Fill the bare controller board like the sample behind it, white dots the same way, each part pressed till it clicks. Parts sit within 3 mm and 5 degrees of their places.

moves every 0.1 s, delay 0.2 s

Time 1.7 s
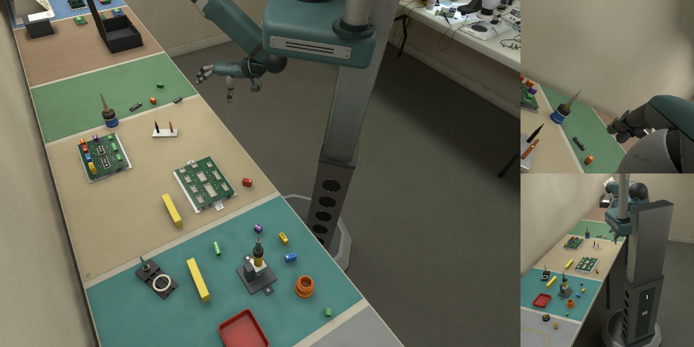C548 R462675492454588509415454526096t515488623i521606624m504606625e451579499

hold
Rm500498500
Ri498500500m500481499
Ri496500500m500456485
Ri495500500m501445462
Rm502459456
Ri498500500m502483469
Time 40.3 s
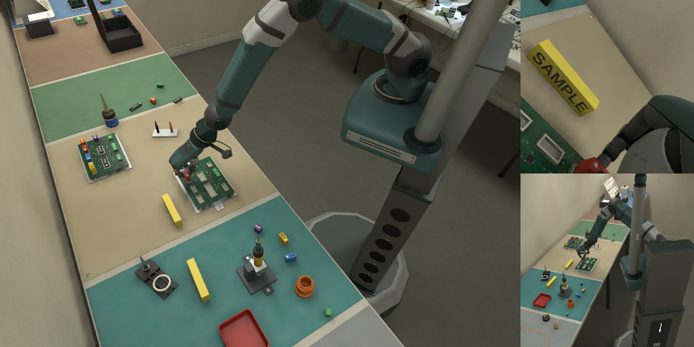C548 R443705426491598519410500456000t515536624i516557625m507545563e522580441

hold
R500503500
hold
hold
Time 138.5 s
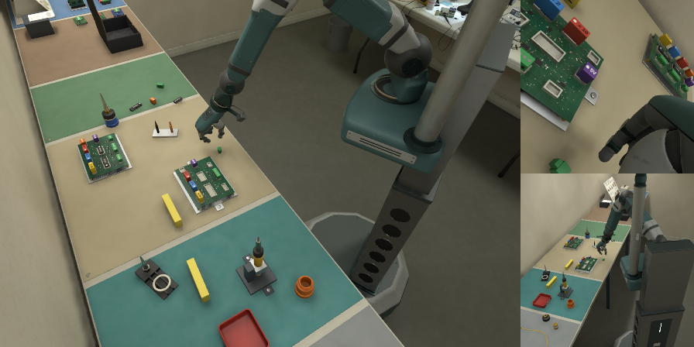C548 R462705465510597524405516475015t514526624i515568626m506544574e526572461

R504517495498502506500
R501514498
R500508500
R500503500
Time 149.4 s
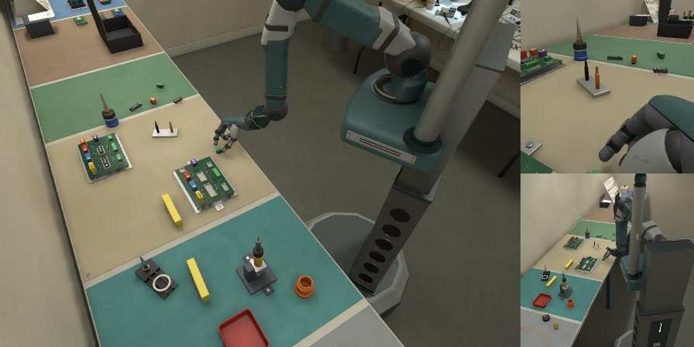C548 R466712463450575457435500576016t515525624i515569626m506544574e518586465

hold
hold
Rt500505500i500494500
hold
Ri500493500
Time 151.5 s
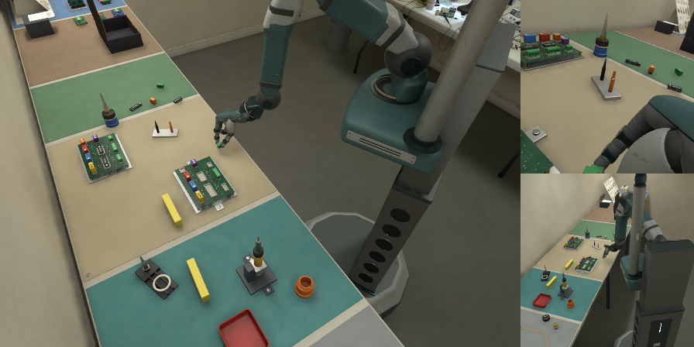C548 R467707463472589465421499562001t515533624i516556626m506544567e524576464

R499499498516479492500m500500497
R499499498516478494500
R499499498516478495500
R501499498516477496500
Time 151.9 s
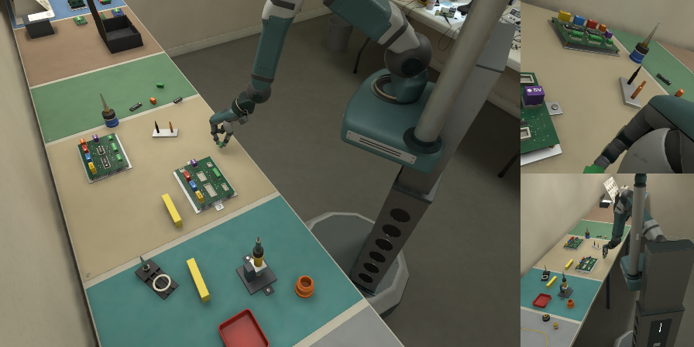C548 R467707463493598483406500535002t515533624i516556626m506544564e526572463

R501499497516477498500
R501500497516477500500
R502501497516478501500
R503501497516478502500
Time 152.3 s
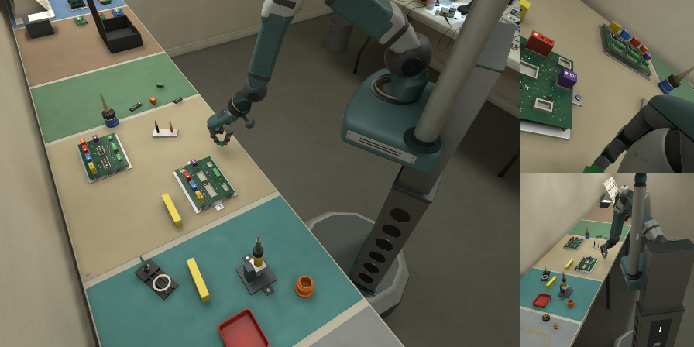C548 R467706463500600506400500501002t515533624i516556626m506544563e527571461

R503500498516478504500
R504501498517479505500
R504502498517480506500
R504502498517480508500
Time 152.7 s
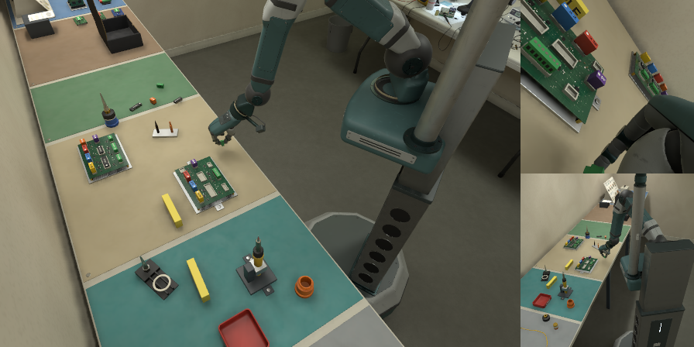C548 R468706463490595529405499469002t515533624i516556626m506544563e527571459

R505501499518481511500
R506502499517484512500
R505504499516486512500
R503508500513489510500
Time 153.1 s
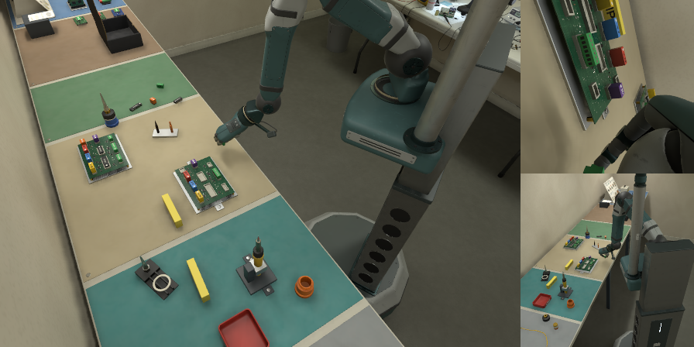C548 R469706463467582547418499443002t515533624i516556626m506544563e525574458

R502515500509493508500
R502517500506496505500
R501515500
R500509500
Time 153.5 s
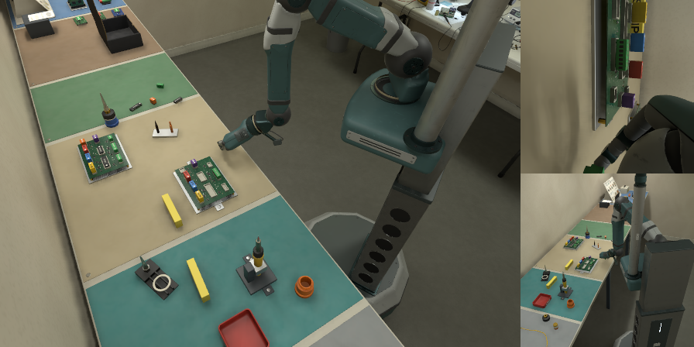C548 R470711463450568554427500432002t515533624i516556626m506544563e520582457

R500504500500500501500
hold
hold
hold
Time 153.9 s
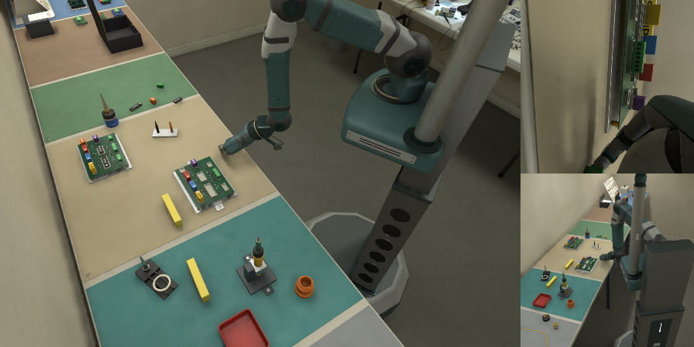C548 R470714463448566554427500431002t515533624i516556626m506544563e517588457

Rt501508498i501492497
Rt499500500i500499500
Rt500498500i500502500
Rt500496500i499504500
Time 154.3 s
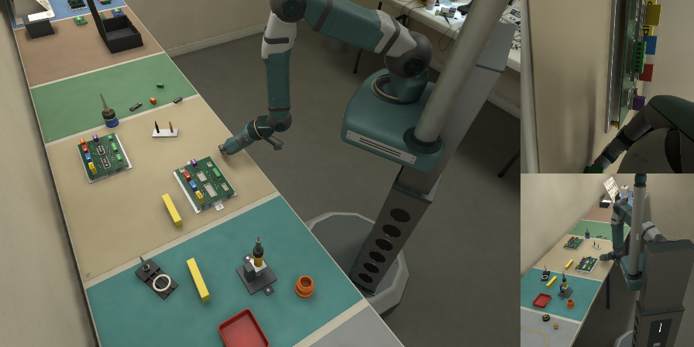C548 R470714463448566554427500431002t515533624i516556626m506544563e517588457

Rt500490500i499513499m500500502
Rm500499507
Rt501497500i500508500m500500505
Ri500502500m500500503
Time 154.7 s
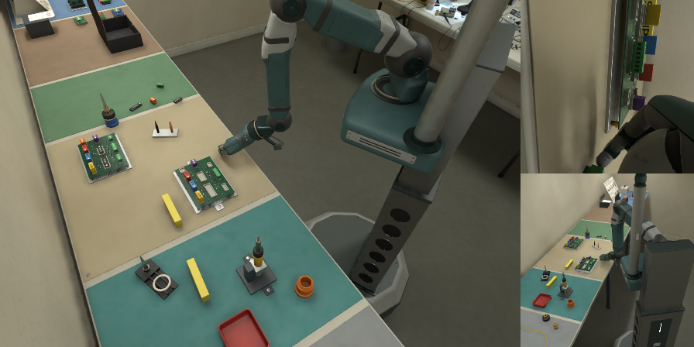C548 R470714463448566554427500431013t515526625i515564626m507544564e517588457

R500495500t500502500i500499500m500500502
R500486500t500501500
R497480501499500493500m500500502
R491479503499501483500m500500502
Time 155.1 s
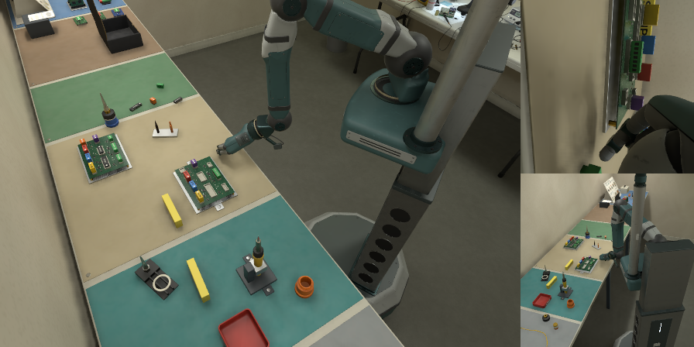C548 R470712463448566554427500431016t515525624i515569626m507543569e517587457

R487482505499501474500m500500502
R484485505498502468500m500500502
R483488505498502465500m500500502
R484489505498502464500m500500502
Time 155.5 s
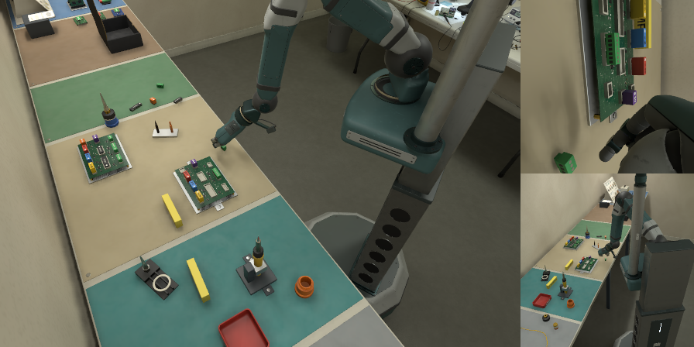C548 R466705465469578554429519432016t515525624i515569625m507543571e525573457

R484490504498502466500
R486492504498502468500m500501502
R490494504499501474500
R493496503499501482500
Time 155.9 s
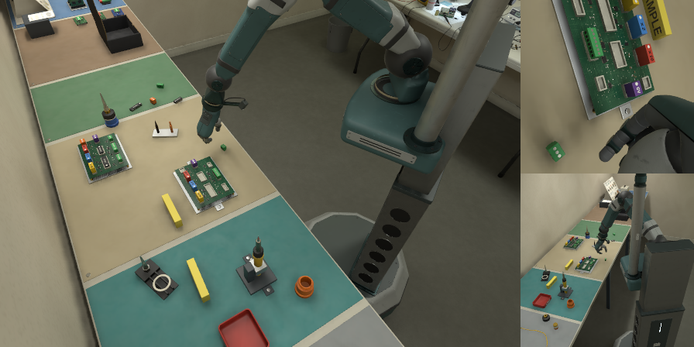C548 R461701466508585552442546433016t515525624i515569625m507543573e525573458

R497497502499501490500
hold
R501500500500500499500
hold
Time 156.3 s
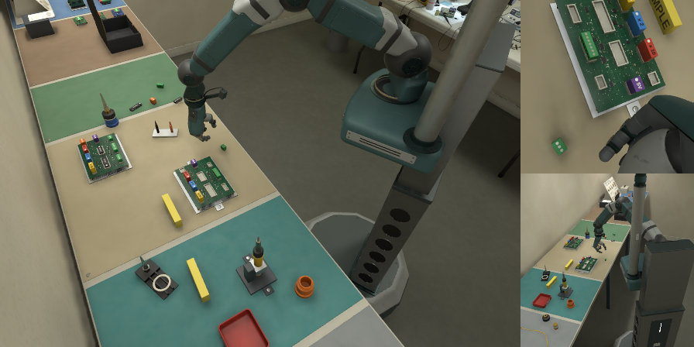C548 R459699468532580551456560433016t515525624i515568625m507544575e519583459

hold
R502502499500500504500t500501500
R504503499500500510500
R509506498501501518500
R513509497501501525500
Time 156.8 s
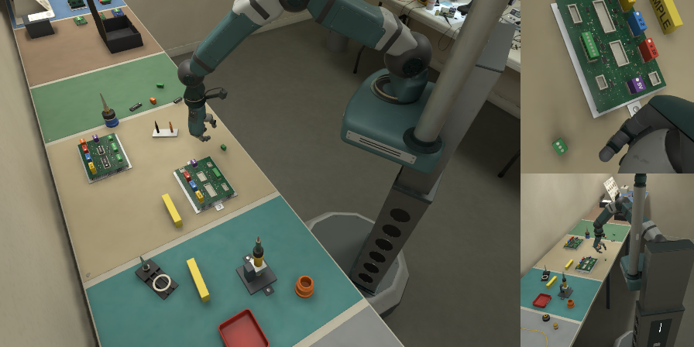C548 R459699468531580551455559433016t515525624i515568625m507544575e520582459

R516511496501501531500
R517512495501501534500
R517513495500501534500
R516513496500501533500
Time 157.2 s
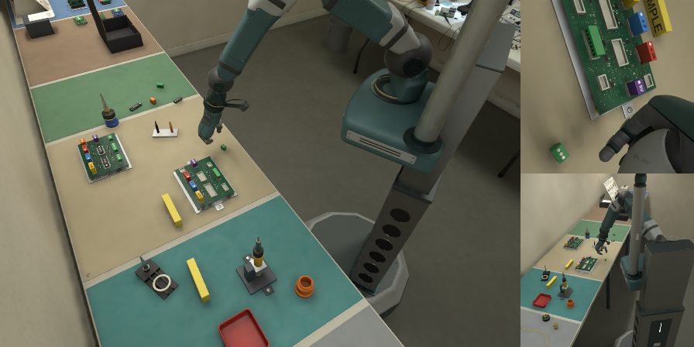C548 R463703466503586552437542434015t515526624i515568625m507544575e526572458

R513513496500500529500
R510514497500500523500
R505515499500500513500
R501515500
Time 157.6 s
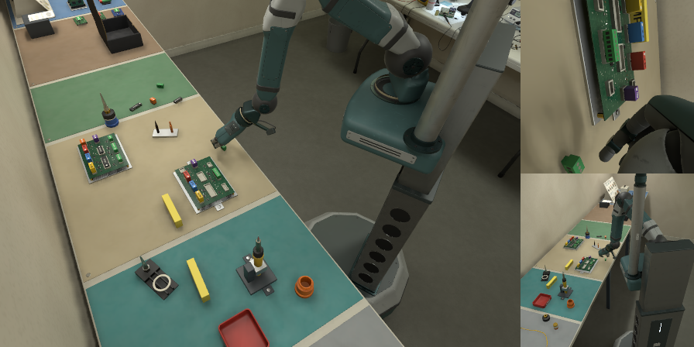C548 R468708465465578552424509436015t515526624i515568625m507544575e523576457

R499509500
hold
hold
hold
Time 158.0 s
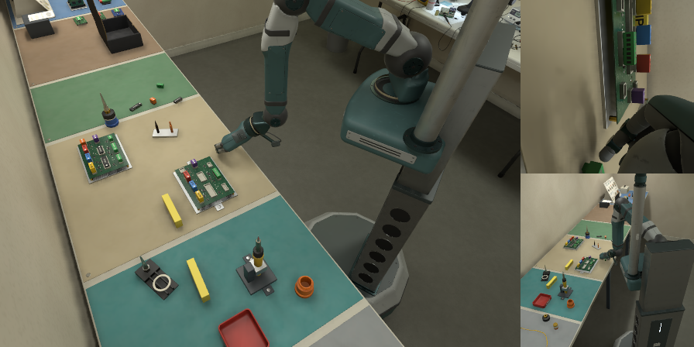C548 R469714464456573552423500436015t515526624i515568625m507544575e519584458

R500500500t500505500i500495500
hold
Rt500505500i500495500
Rt500504500i501494500
Rt500504500i501494500
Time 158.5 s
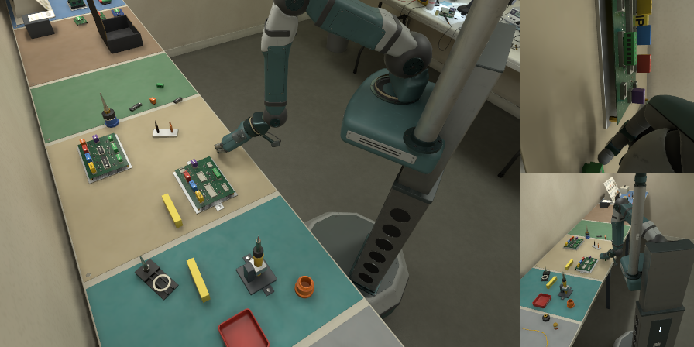C548 R469714464456573552423500436009t515530624i515564626m507544575e519584457

Rt500504500i501494500
Rt499505500i500494500
Rt500503499i500497499m500500499
Rt501505498i501495498m500500497
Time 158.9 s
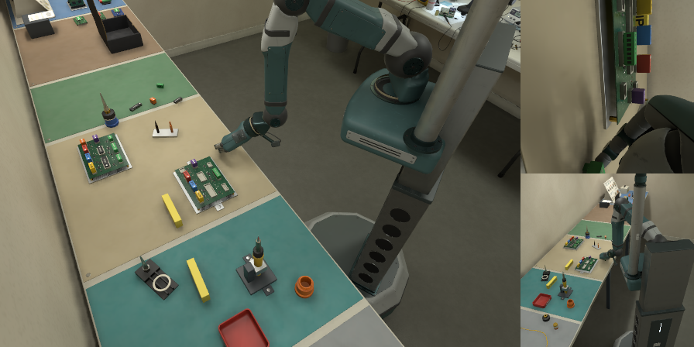C548 R469714464456573552423500436003t515533625i516559626m507544575e519584457

Rt501505498
R500500500499501499500t500508498i501492498m500500497
R499500500496503497500m500500497
R498499501491508494500
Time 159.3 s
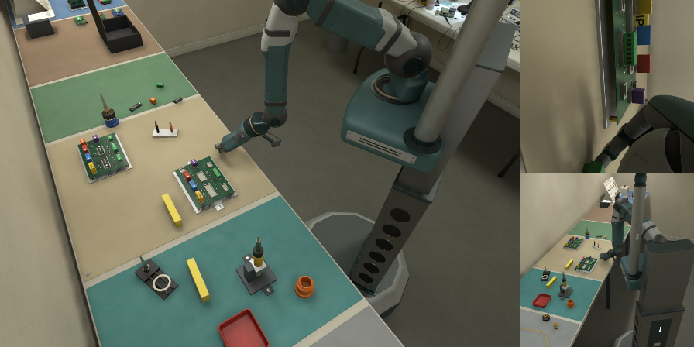C548 R469714464456573552423500436002t515534624i516558626m507544572e519584457

R497498502486513490500m500500497
R497498502483517489500
R497498502482519490500t502507499m500500497
R498499502484517492500
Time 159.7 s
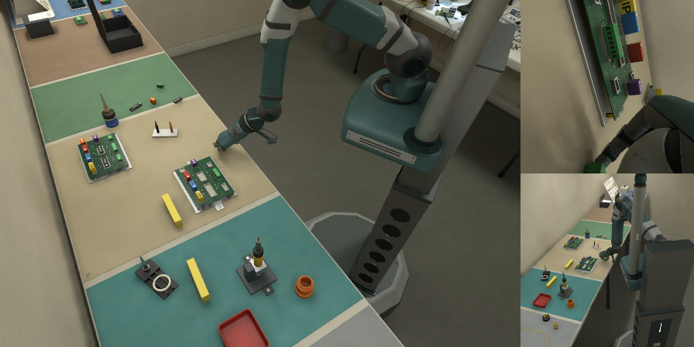C548 R469713464472585544415499447002t514534625i516558626m507544569e520581458

R498500502489513494500
R499500501494508497500
hold
R500501500
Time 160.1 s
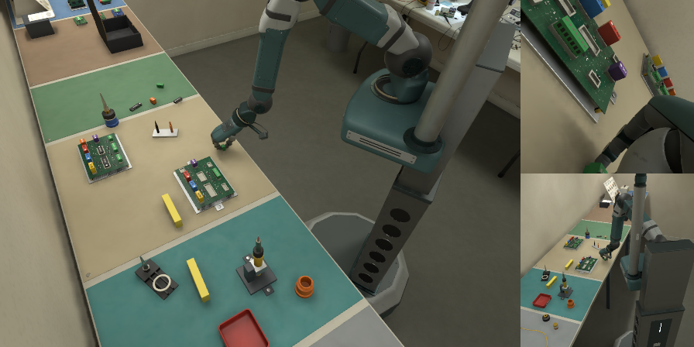C548 R469713465488594531406500466002t515534625i516558626m507544566e523577460

R500501500500500500500
hold
hold
Rt501504499i501496499
Rt500501500i500499500
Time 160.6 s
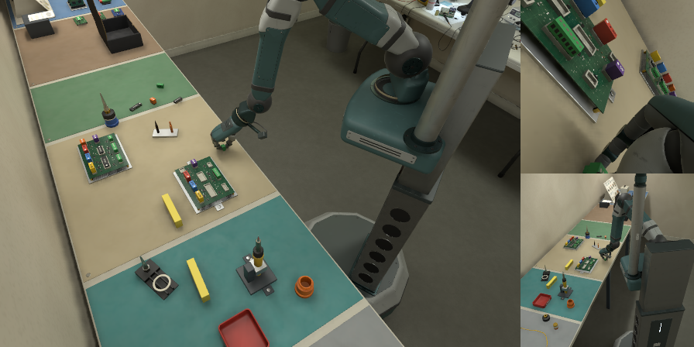C548 R469713465490595529405500469002t515534625i516558626m507544566e523577460

Rt500498500i500502500
Rt500496500i499504500
Rt500492499i499509499m500500502
Rt500494499m500501503
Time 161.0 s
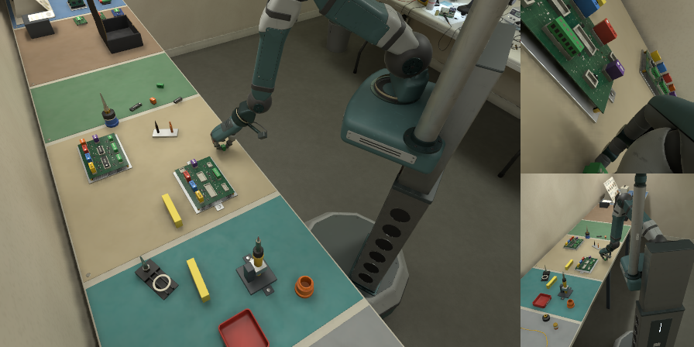C548 R469713465490595529405500469004t515533625i516559626m507544566e523577460

Rt501498499i500504499m499501504
Rm499500502
Rt500501500i500499500m500500502
Rt500501500m500500502
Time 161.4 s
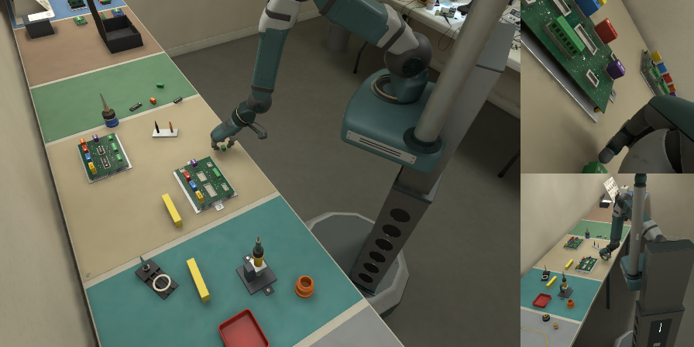C548 R469713465490595529405500469014t515527624i515566625m507545569e523577460

Rm500500502
Rm500500502
hold
Rt500505500i500495500m500499502
hold
Ri501495500
Rt500504500i501495500
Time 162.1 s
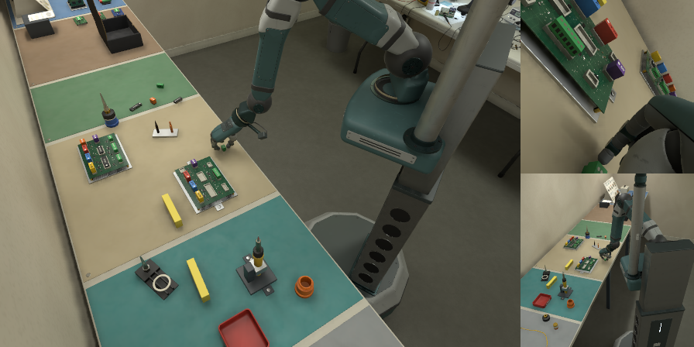C548 R469713465490595529405500469009t515530624i515564625m506544573e523577460

Rt500504500i501495500
Rt500504500i500495500
Rt500504498i500496498
Rt501512496i502488495m500500497
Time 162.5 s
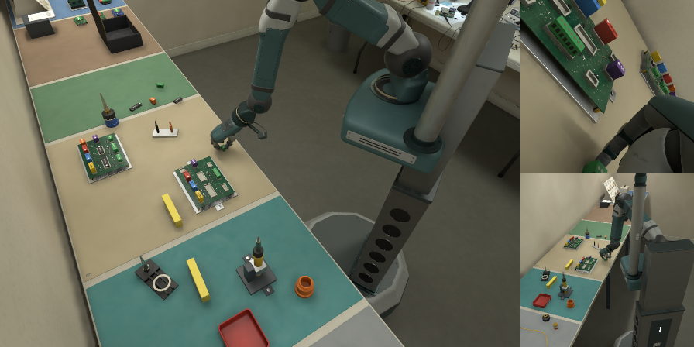C548 R469713465490595529405500469003t515534625i516559626m506543574e523577460

Rt502519493i504482492
Rt502520492i504481492m500500497
R500496500i502481492m500500497
R500490500t502519493m500500497
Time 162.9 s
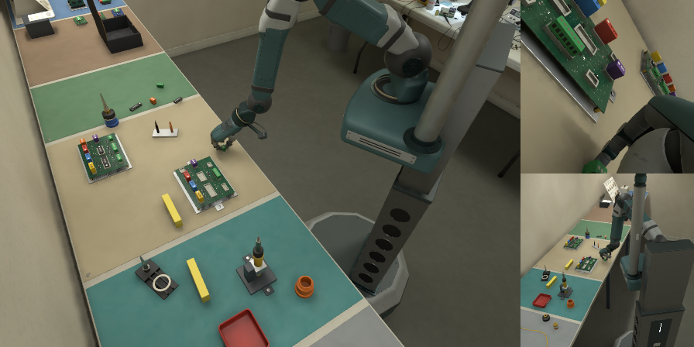C548 R469713465490595529405500469000t515535624i518557625m506544571e523577460

R497485492500498500500m500500497
R491483478499496500500t504519493m500500497
R486483466499494499500
R483486459499492499500m500500497
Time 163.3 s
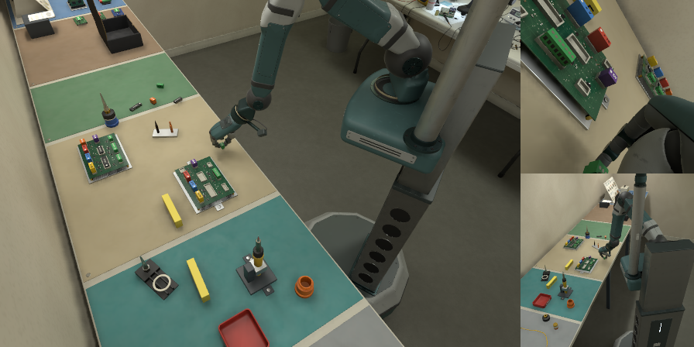C548 R468709462489595529406500467000t514536624i516558625m506544568e524574459

R483489460499493500500
R486495466499495500500m500500497
R491501477499497499500
R496507489
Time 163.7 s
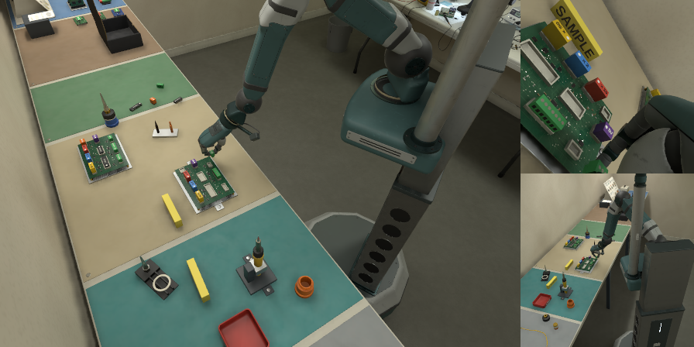C548 R460703446487596527409500458000t515535624i516557625m507544565e526571451

R500508496m500501499
R500504499500500501500
hold
R501500500
